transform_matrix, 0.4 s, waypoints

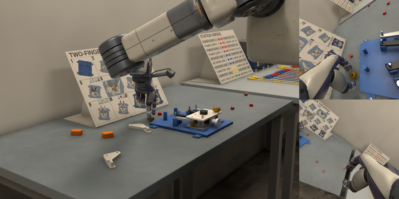R 340 -500 1130, 0 1 -100, 100 0 0, 33, tips 15 23 124, 24 71 125, 7 70 125, -10 40 66, -21 39 60. L 579 0 832, 0 0 -100, -58 82 0, 40, tips 15 -19 124, 24 -74 125, 6 -74 125, -10 -40 66, -21 -39 59. Base. Camera -401 1024 1233, 67 -70 -24, -72 -69 -2
right matrix: 0.000 1.000 0.000 0.340 1.000 0.000 0.006 -0.500 0.006 0.000 -1.000 1.130; gripper: 0.033; thumb: 0.015 0.023 0.124; index: 0.024 0.071 0.125; middle: 0.007 0.070 0.125; ring: -0.010 0.040 0.066; little: -0.021 0.039 0.060
left matrix: -0.817 -0.576 -0.003 0.579 -0.576 0.817 0.002 0.000 0.001 0.004 -1.000 0.832; gripper: 0.040; thumb: 0.015 -0.019 0.124; index: 0.024 -0.074 0.125; middle: 0.006 -0.074 0.125; ring: -0.010 -0.040 0.066; little: -0.021 -0.039 0.059
base: 0.000 0.000 0.000

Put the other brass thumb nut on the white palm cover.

right matrix: 0.000 1.000 0.000 0.339 1.000 0.000 0.006 -0.500 0.006 0.000 -1.000 1.130; ring: -0.010 0.040 0.065; little: -0.021 0.039 0.059
left matrix: -0.811 -0.584 0.001 0.579 -0.584 0.811 -0.003 0.000 0.000 -0.003 -1.000 0.820; thumb: 0.015 -0.020 0.124; middle: 0.006 -0.073 0.125; ring: -0.010 -0.040 0.065; little: -0.021 -0.040 0.059
